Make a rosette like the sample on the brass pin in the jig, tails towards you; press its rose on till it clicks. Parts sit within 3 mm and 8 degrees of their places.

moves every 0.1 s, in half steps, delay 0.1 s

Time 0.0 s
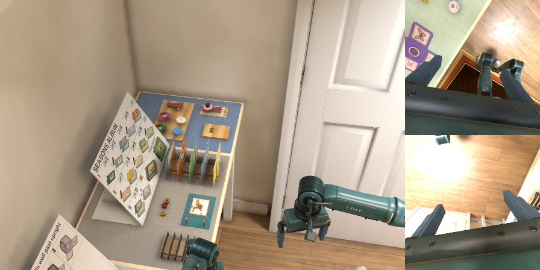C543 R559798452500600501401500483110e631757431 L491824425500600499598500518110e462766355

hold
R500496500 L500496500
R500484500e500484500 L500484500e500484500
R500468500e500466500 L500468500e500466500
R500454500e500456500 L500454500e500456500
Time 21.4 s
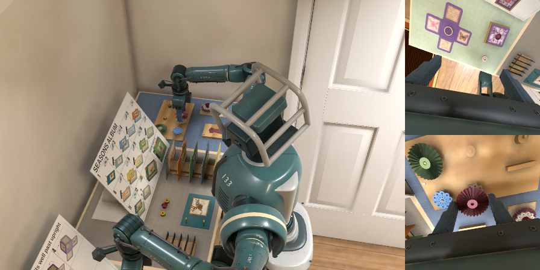C543 R472852652499600501521500598057e543788635 L447799424501600500504500600110e509741380

R598500462e602526467
R595500464e592526461
R585500468
R572502473
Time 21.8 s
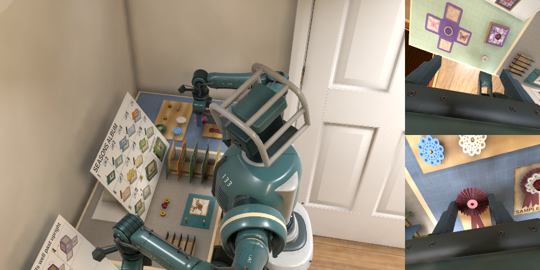C543 R493852643499600501521500598057e564793627 L447799424501600500504500600110e509741380

R546512482
R523520491
R509516496
hold
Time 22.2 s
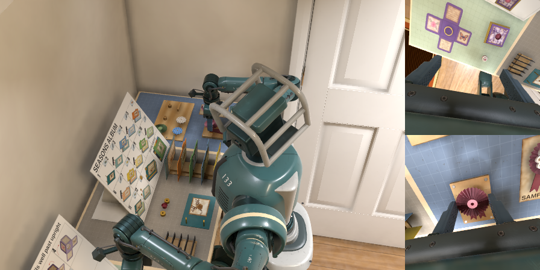C543 R502855640500600500521500598057e575794621 L447799424501600500504500600110e509741380

hold
hold
R498504501
R498508501
R500510500
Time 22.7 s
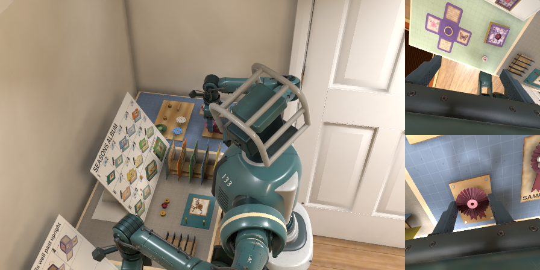C543 R502856640500600500521500598057e575794621 L447799424501600500504500600110e509741380

R500510500e503508498
R500510500
R498510501
R500510500
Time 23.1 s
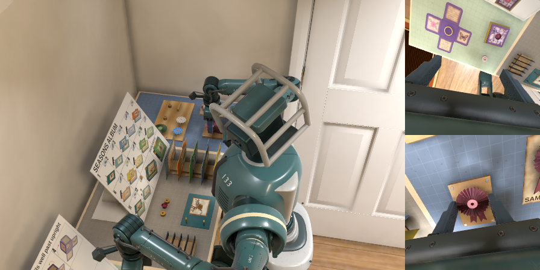C543 R502858640500600500521500598057e575795621 L447799424501600500504500600110e509741380

R500510500
R500510500
R500510500
R500510500
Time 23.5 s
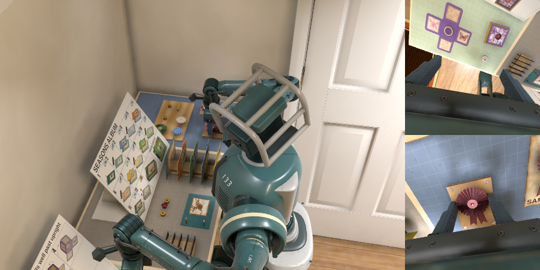C543 R502860640500600500521500598057e574795621 L447799424501600500504500600110e509741380

R500510500
R500508500
hold
hold
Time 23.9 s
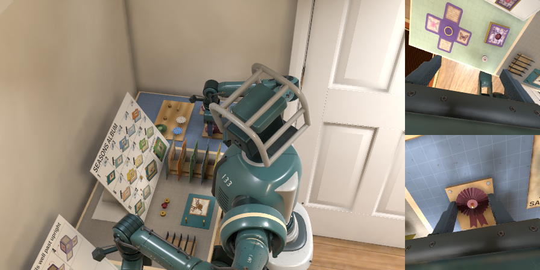C543 R502862640500600500521500598057e574795622 L447799424501600500504500600110e509741380

hold
R500500500500498500511
hold
hold
hold
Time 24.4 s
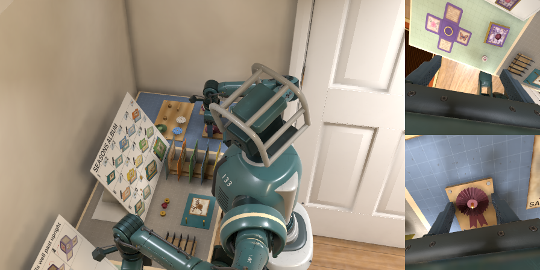C543 R502862640500600500520500598068e574795622 L447799424501600500504500600110e509741380

R500490500
R500472500
R495454503500502500497e502502499
R486446508e492500506
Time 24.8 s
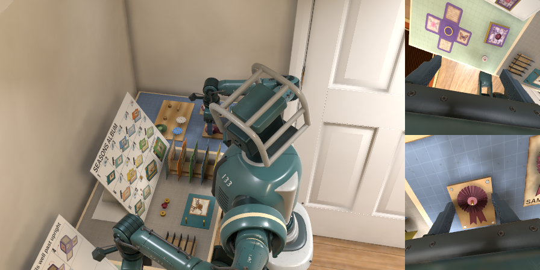C543 R502858640500600500520500598068e574794621 L447799424501600500504500600110e509741380

R462454515e466496522
R433476526499500498497e436490538
R411492537e412484546
R403496540500500500497e404480542
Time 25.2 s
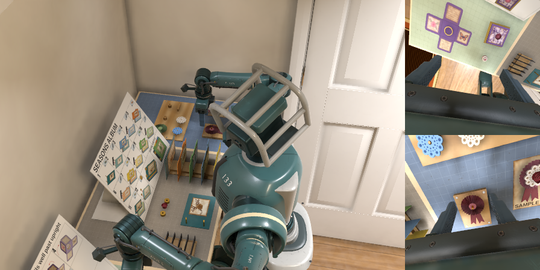C543 R491850644500600500521500598062e567794626 L447799424501600500504500600110e509741380

R406496540e406476533
R414498537e410474525
R434510528
R462524515
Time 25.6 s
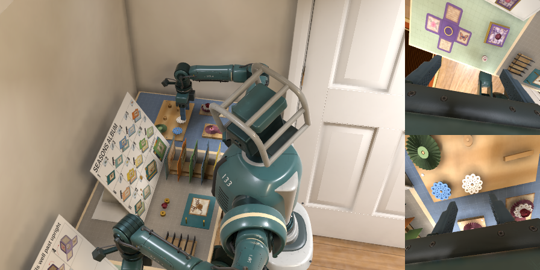C543 R472850653500600500521500598059e546788634 L447799424501600500504500600110e509741380

R486524508501502502500
R497514502501502502497
hold
hold
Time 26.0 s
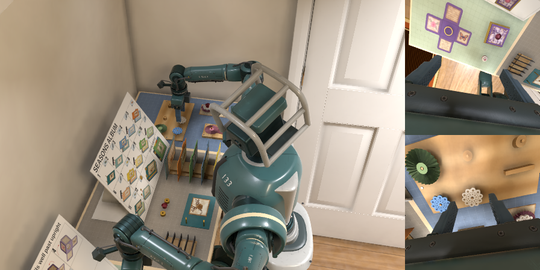C543 R469854654500600500522500598059e541787635 L447799424501600500504500600110e509741380

hold
hold
hold
hold
hold
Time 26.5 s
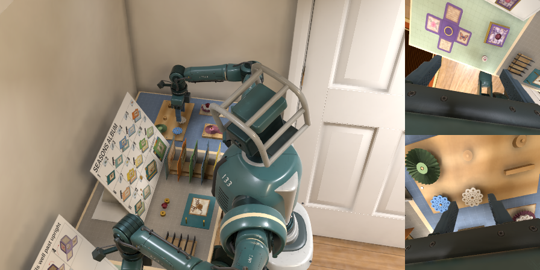C543 R469854654500600500522500598056e541787635 L447799424501600500504500600110e509741380

hold
R502510499
R503520498499498498500
R502522499
R503520500500500500500
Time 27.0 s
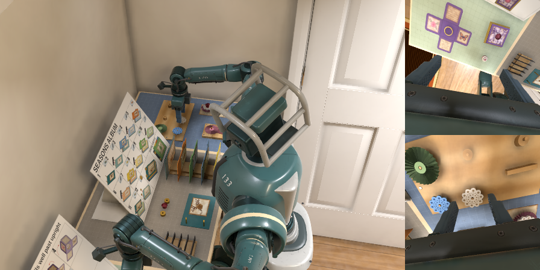C543 R469855654500600500522500598056e540787635 L447799424501600500504500600110e509741380

R503518500
R500514500
R498508501
R500504500
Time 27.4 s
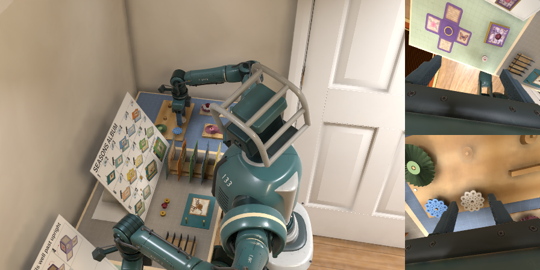C543 R469860654500600500521500598056e540786635 L447799424501600500504500600110e509741380

hold
R500500500500500500497
hold
hold
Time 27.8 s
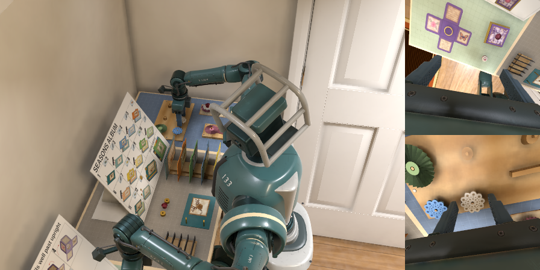C543 R469860654500600500521500598056e540786635 L447799424501600500504500600110e509741380

R500500500500500500497
hold
R500500500500500500497
hold
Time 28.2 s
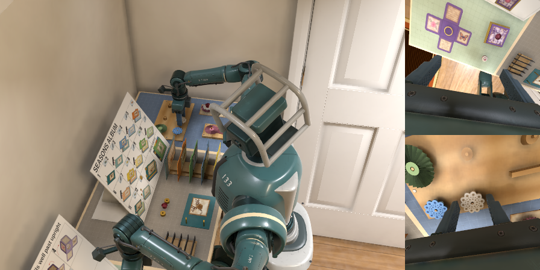C543 R469860654500600500521500598050e540786635 L447799424501600500504500600110e509741380

R500500500500500500497
hold
R500500500500500500497
hold
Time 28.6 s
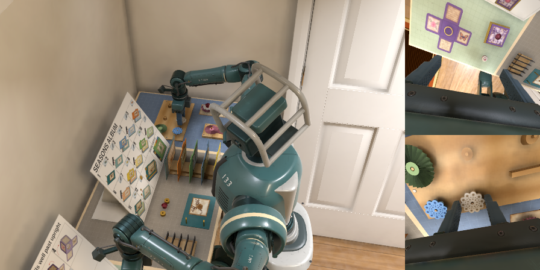C543 R469860654500600500521500598044e540786635 L447799424501600500504500600110e509741380

R500500500500500500497
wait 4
R500488500
R502474499
R509464496
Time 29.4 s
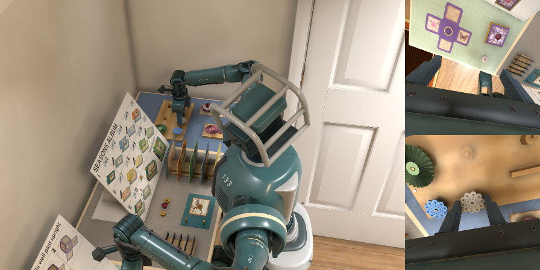C543 R469860654500600500521500598042e540786635 L447799424501600500504500600110e509741380

R521462492
R549474479e556518489
R575490468e584528479
R594500460e598530469
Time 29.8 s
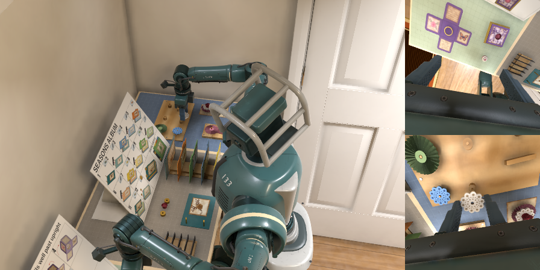C543 R474852652500600500521500598042e547788634 L447799424501600500504500600110e509741380

R598500459e600524460
R591500462e588514459
R577502467e574512459
R552512477
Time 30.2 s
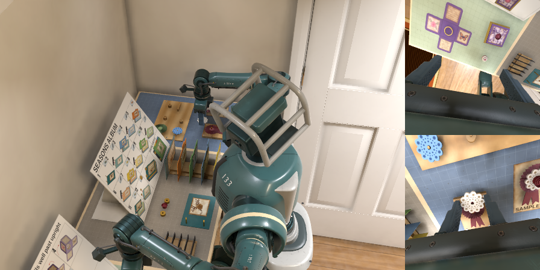C543 R492852644500600500521500598042e568793626 L447799424501600500504500600110e509741380

R528520487
R511516495
hold
hold
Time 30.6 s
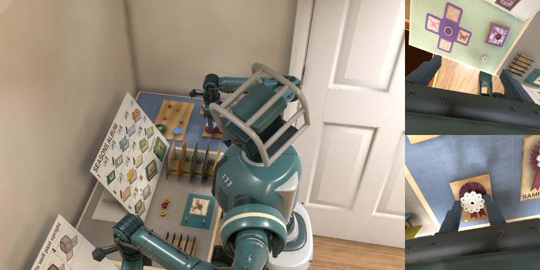C543 R502855639500600500521500598042e575794621 L447799424501600500504500600110e509741380

hold
R498502501
R498506501
R498510501
R500510503
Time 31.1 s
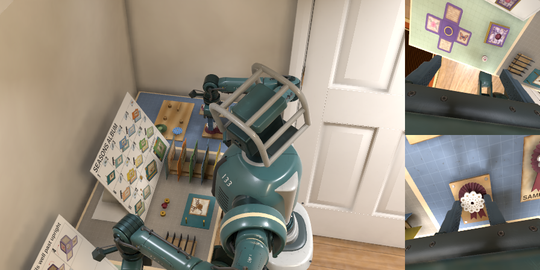C543 R502856639500600500521500598042e575794621 L447799424501600500504500600110e509741380

R500510503
R500510500
R500510500
R500510500
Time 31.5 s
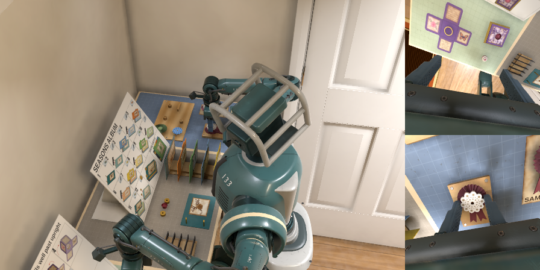C543 R502858640500600500521500598042e574794621 L447799424501600500504500600110e509741380

R500510500
R500510500
R500508500
hold
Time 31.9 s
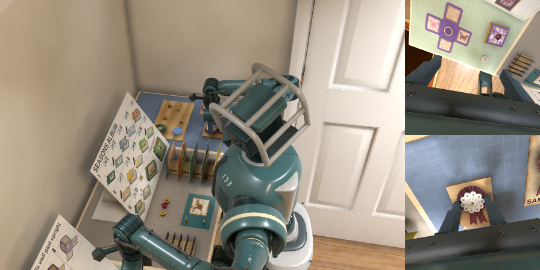C543 R502860640500600500521500598042e574794622 L447799424501600500504500600110e509741380

hold
hold
R500500500500500500511
hold
hold
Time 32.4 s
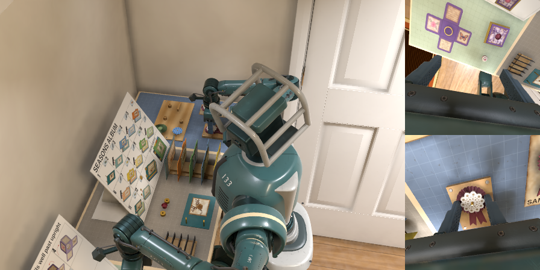C543 R502860640500600500521500598048e574794622 L447799424501600500504500600110e509741380

hold
R500494500
R500478500e503502498
R499456496500498500500e505502497
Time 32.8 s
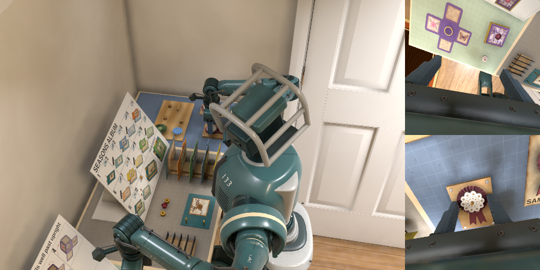C543 R502859640500600500521500598053e574794622 L447799424501600500504500600110e509741380

R495432489500494500500e500498500
R490418475500488500497e495496503
R485412462500482500500e489492508
R481412452500478500500e483474514
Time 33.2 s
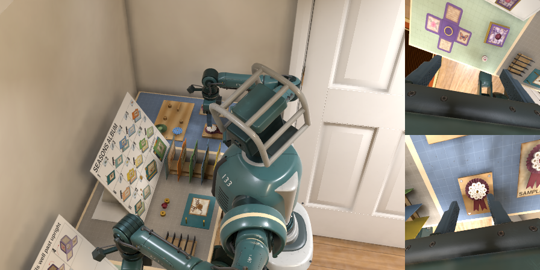C543 R500844636500600500515500599050e574794621 L447799424501600500504500600110e509741380

R475420441500478500497e472462520
R471434429499474498500e468462523
R467452423499464498497
R464470415500456500500
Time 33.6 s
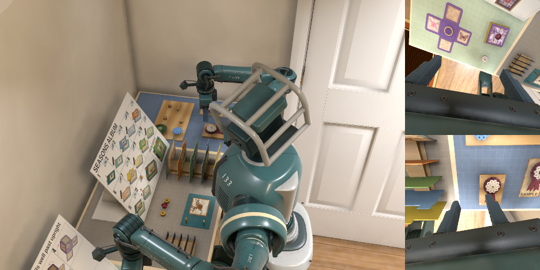C543 R494828623500600500496500600044e570787625 L447799424501600500504500600110e509741380

R460486410500454500497
R458496404499454498500
R457500405497456500497
R457500405498458501500
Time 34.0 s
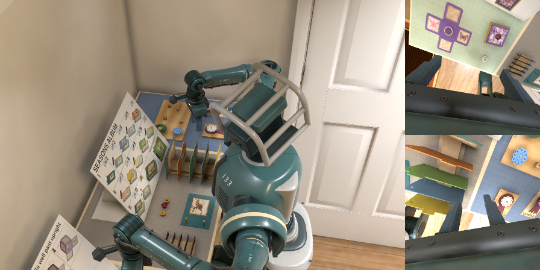C543 R485825603501600500462500593038e555784632 L447799424501600500504500600110e509741380

R457500405498458501497
R457502403500458500500
R457502405500458500500
R456500404498456501500
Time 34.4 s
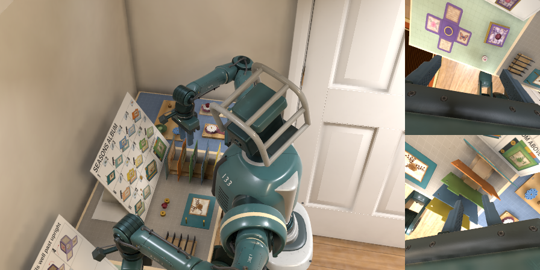C543 R475825582500600501435500576035e530781636 L447799424501600500504500600110e509741380

R456500404497456500500e372482469
R458504407498456501500e378482457
R459510412500452500500e386494451
R462526416498454501500e400506446
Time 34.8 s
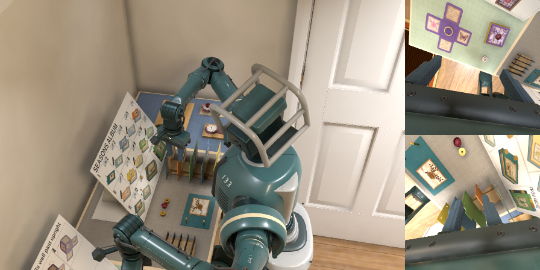C543 R466826562500600500414500551035e502778630 L447798424500600500504500600110e509741381

R465550424498468501500e417518449
R469568433498480501500e431524449
R474584447500484500500
R480590458500486500500
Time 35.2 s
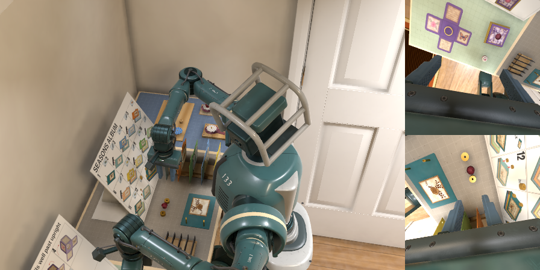C543 R458838546500600500404500530035e482781619 L447799424501600500504500600110e509741380

R484584467498488501500
R488572477498490501500
R493556487
R499538496
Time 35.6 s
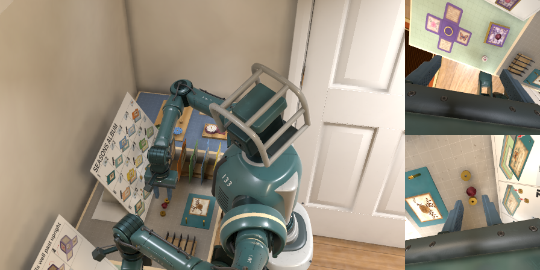C543 R455855540500600500402500521035e475790612 L447799424501600500504500600110e509741380

R500518500
hold
R500500500
hold
R502504499
R502514499
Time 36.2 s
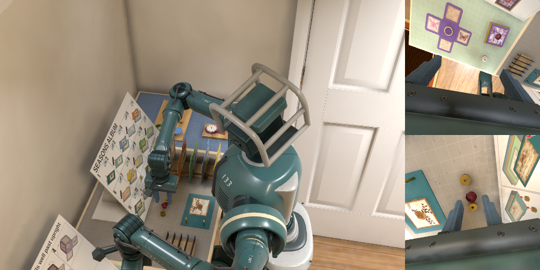C543 R455858539500600500402500521035e475793611 L447799424501600500504500600110e509741380

R503522498
R500522497
R500518497
R502516499
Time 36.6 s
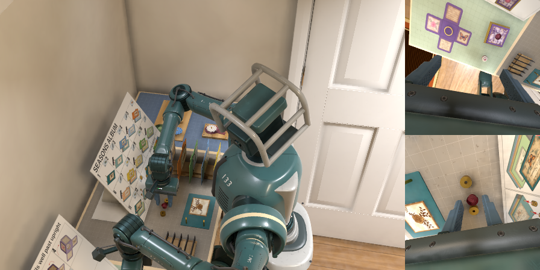C543 R455862539500600500402500521035e474795611 L447799424501600500504500600110e509741380

R500512500
hold
R500502500
R500500500500500500492
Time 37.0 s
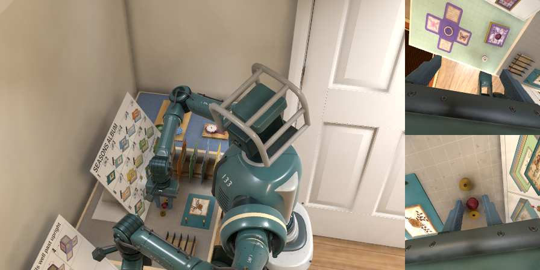C543 R455865539500600500402500521035e474796610 L447799424501600500504500600110e509741380

hold
R500500500500500500492
R500500500500500500492
R500500500500500500492
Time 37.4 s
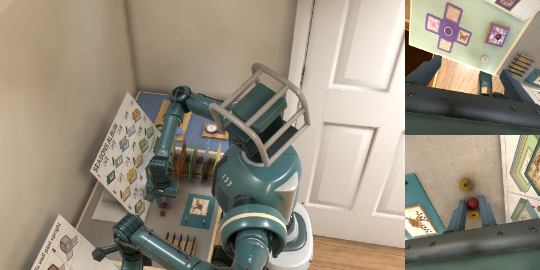C543 R455865539500600500402500521024e474796610 L447799424501600500504500600110e509741380

R500500500500500500492
hold
R500500500500500500492
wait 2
R500488500
R500474500
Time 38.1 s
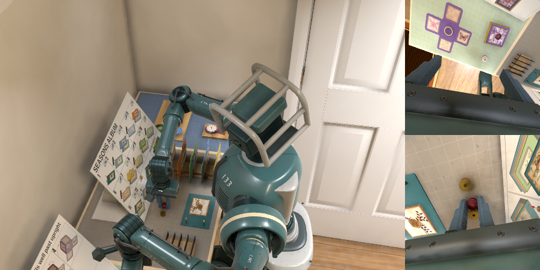C543 R455865539500600500402500521019e474796610 L447799424501600500504500600110e509741380

R501452502
R501434504
R507416517e511452519
R514404529
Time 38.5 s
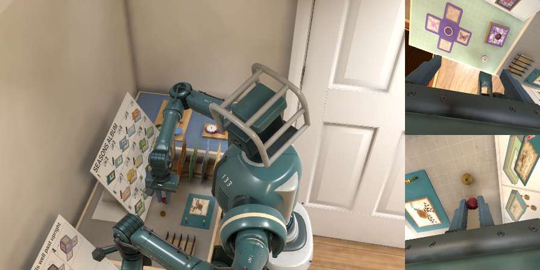C543 R455857539500600500402500521019e475792612 L447799424501600500504500600110e509741380

R519402540
R523408550
R529422565
R534440579
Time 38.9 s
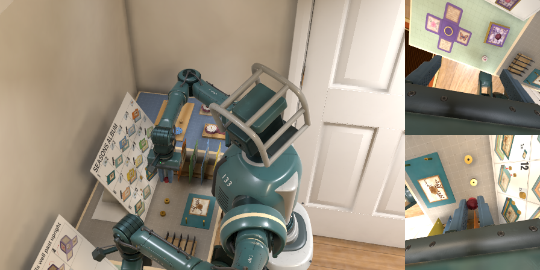C543 R459834547500600500402500522019e483781619 L447799424501600500504500600110e509741380

R540464590
R543484597
R545496601
R545500601
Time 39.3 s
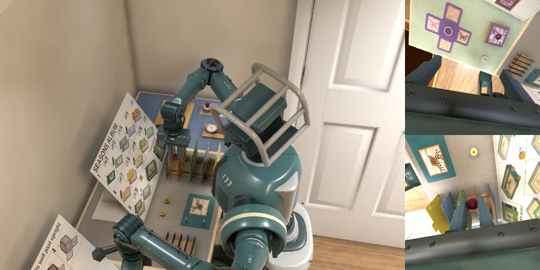C543 R467825563500600500402500521019e505780631 L447799424501600500504500600110e509741380

R545500601
R543500602
R542500600
R542500600e619516484 Le502500499
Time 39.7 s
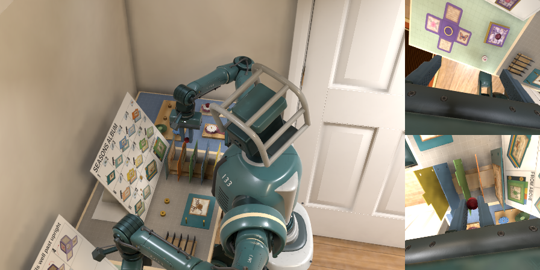C543 R478825588500600500402500521019e535782636 L447799424501600500504500600110e509741380

R543500602e609520476
R544502599e598518472
R544506599e579514470
R543514597500500500500e568496468
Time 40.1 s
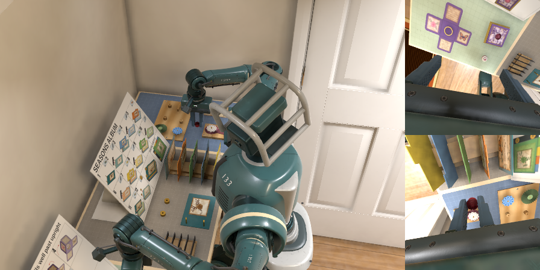C543 R488825610500600500402500522019e559785630 L447798424501600500504500600110e509741380

R539534592e559484470
R535554583
R529576568
R521584554
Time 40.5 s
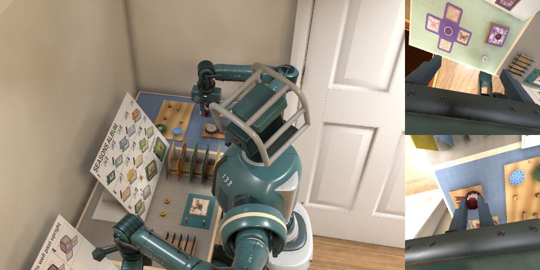C543 R496831627500600499402500522019e572784624 L447798424500600500504500600110e509741380

R516578540e508502494
R513564528e503508498 Le500504500
R508552514
R502540506
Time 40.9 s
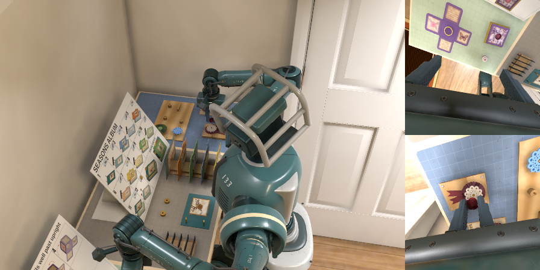C543 R501848638500600500402500522019e575784622 L447799424501600500504500600110e509741380

R498524501
R500508500
hold
hold
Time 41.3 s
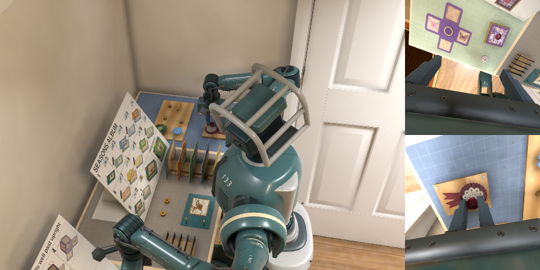C543 R502855639500600500402500522019e574784623 L447799424501600500504500600110e509741380

hold
R498502501
R498506501
R498508501
R498508501
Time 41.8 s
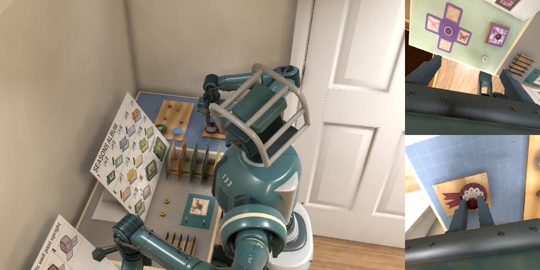C543 R502856640500600500402500522019e574784623 L447799424501600500504500600110e509741380

R498508501
R500510500
R500510500
R500508500
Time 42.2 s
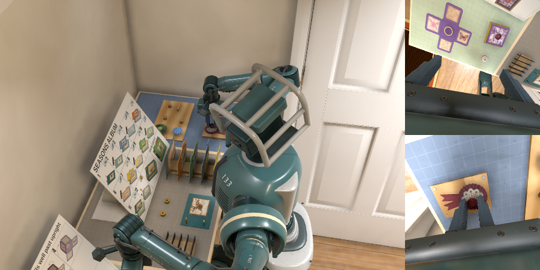C543 R502858640500600500402500522019e573784623 L447799424501600500504500600110e509741380

hold
R500502500
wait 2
R500502500
R500506500
R500508500
R500512500
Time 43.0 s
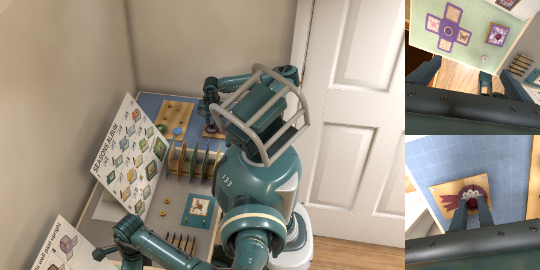C543 R502858640500600500402500522019e573784624 L447799424501600500504500600110e509741380

R500514500
R500516500
R500516500
hold
hold
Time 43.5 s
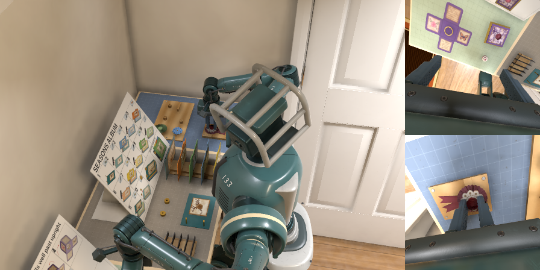C543 R502859640500600501402500522019e572784624 L448799424500600500504500600110e509741380

R500508500
R500500500498500501515e505508497
hold
R500500500
hold
